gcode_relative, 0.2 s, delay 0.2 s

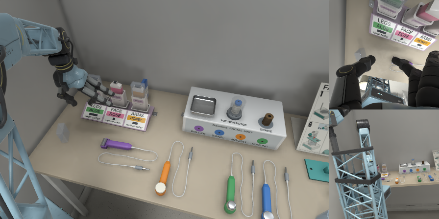R 508 346 180, 2 -4 -100, 53 -85 4, 45, tips 0 -36 176, 30 120 161, 0 32 178, -30 122 159. Camera 163 -264 831, 56 34 -75, 52 -86 -1

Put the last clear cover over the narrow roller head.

G91 G1 X-34.9 Y23.4 Z-23.3 A-0.3 B-0.2 C2.5 S45.9
M100 (ring) 0.0 1.4 -1.5
